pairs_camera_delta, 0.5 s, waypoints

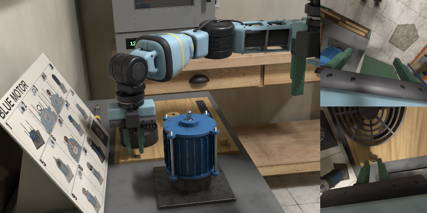R -64 106 957, 5 93 37, 99 -10 10, 21. L 261 -12 617, 6 93 36, 29 33 -90, 110. Base. Camera 479, -6 -93 -36

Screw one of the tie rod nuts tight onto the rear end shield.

R: position x=+1 y=+15 z=+6 rotation rx=+0.3 ry=+5.8 rz=+2.2 | L: position x=+0 y=+0 z=+0
